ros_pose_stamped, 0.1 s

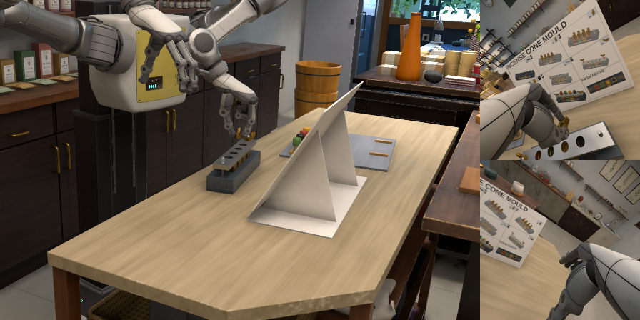R 561 -451 1144, 0 0 -100, 100 0 0, 104, tips 9 -10 133, 25 112 135, 6 113 135, -11 113 131. L 537 -165 980, 0 1 -100, -86 -51 0, 5, tips 16 -35 134, 18 -64 135, 7 -48 68, -11 -47 60. Base. Camera 1300 -1254 1337, -54 78 -31, 81 58 4
right_pose: {position: {x: 0.5609, y: -0.4512, z: 1.1440}, orientation: {x: -0.706, y: -0.708, z: 0.001, w: 0.001}}
right_gripper: {position: 0.1037}
right_thumb: {thumb_x: 0.0088, thumb_y: -0.0100, thumb_z: 0.1331}
right_index: {index_x: 0.0249, index_y: 0.1123, index_z: 0.1349}
right_middle: {middle_x: 0.0065, middle_y: 0.1127, middle_z: 0.1353}
right_ring: {ring_x: -0.0114, ring_y: 0.1131, ring_z: 0.1313}
left_pose: {position: {x: 0.5372, y: -0.1652, z: 0.9797}, orientation: {x: -0.868, y: 0.497, z: 0.003, w: 0.003}}
left_gripper: {position: 0.0046}
left_thumb: {thumb_x: 0.0161, thumb_y: -0.0354, thumb_z: 0.1336}
left_index: {index_x: 0.0177, index_y: -0.0638, index_z: 0.1351}
left_middle: {middle_x: 0.0070, middle_y: -0.0485, middle_z: 0.0677}
left_ring: {ring_x: -0.0108, ring_y: -0.0467, ring_z: 0.0599}
base: {forward: 0.0000, left: 0.0000, turn_left: 0.000}

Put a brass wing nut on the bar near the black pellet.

right_pose: {position: {x: 0.5608, y: -0.4510, z: 1.1439}, orientation: {x: -0.706, y: -0.709, z: 0.001, w: 0.001}}
right_thumb: {thumb_x: 0.0088, thumb_y: -0.0099, thumb_z: 0.1331}
right_index: {index_x: 0.0249, index_y: 0.1122, index_z: 0.1349}
right_middle: {middle_x: 0.0065, middle_y: 0.1127, middle_z: 0.1354}
right_ring: {ring_x: -0.0114, ring_y: 0.1130, ring_z: 0.1314}
left_pose: {position: {x: 0.5374, y: -0.2157, z: 0.9717}, orientation: {x: -0.867, y: 0.498, z: -0.002, w: 0.001}}
left_gripper: {position: 0.0000}
left_thumb: {thumb_x: 0.0160, thumb_y: -0.0450, thumb_z: 0.1306}
left_index: {index_x: 0.0185, index_y: -0.0544, index_z: 0.1320}
left_middle: {middle_x: 0.0069, middle_y: -0.0485, middle_z: 0.0681}
left_ring: {ring_x: -0.0115, ring_y: -0.0461, ring_z: 0.0607}
